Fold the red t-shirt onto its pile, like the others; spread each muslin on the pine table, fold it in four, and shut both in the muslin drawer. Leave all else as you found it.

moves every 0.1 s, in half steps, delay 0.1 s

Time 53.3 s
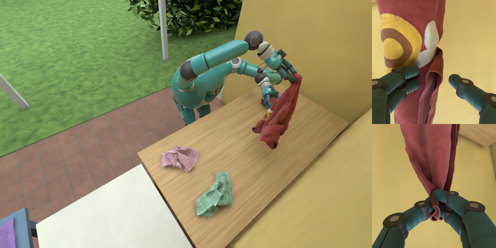C550 R613610405579550465540503592000t500496646i512507648m488504647e503619432 L627666418521514403598500521042t500530645i512471647m488471647e665689520

hold
hold
hold
hold
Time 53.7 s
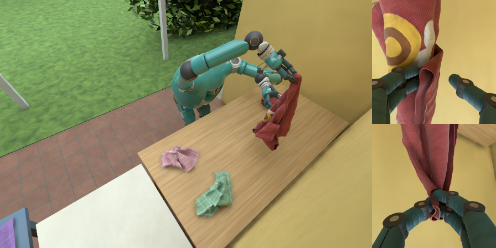C550 R613610405579550465540503592000t500496646i512507648m488504647e503619432 L627666418521514403598500521042t500530645i512471647m488471647e665689520

hold
hold
hold
hold
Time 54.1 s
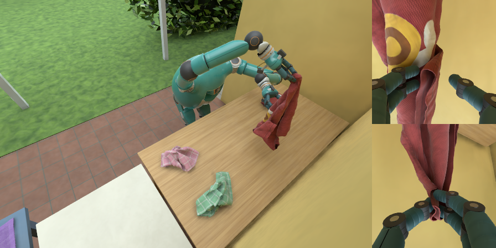C550 R613610405579550465540503592000t500496646i512507648m488504647e503619432 L627666418521514403598500521042t500530645i512471647m488471647e665689520

hold
hold
hold
hold
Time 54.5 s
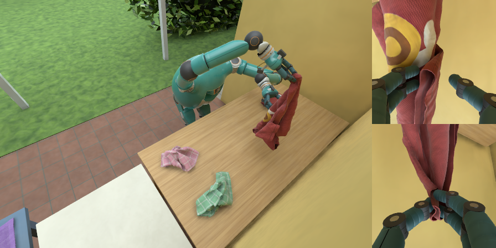C550 R613610405579550465540503592000t500496646i512507648m488504647e503619432 L627666418521514403598500521042t500530645i512471647m488471647e665689520

hold
hold
hold
hold
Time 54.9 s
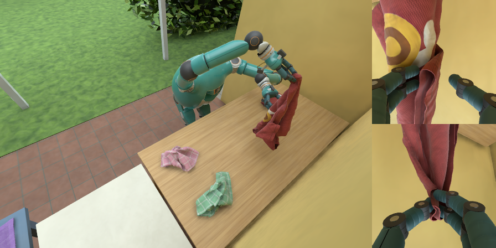C550 R613610405579550465540503592000t500496646i512507648m488504647e503619432 L627666418521514403598500521042t500530645i512471647m488471647e665689520

hold
hold
hold
hold
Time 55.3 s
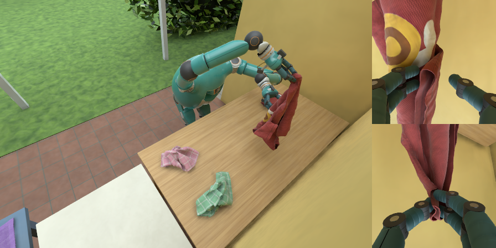C550 R613610405579550465540503592000t500496646i512507648m488504647e503619432 L627666418521514403598500521042t500530645i512471647m488471647e665689520

hold
hold
hold
hold
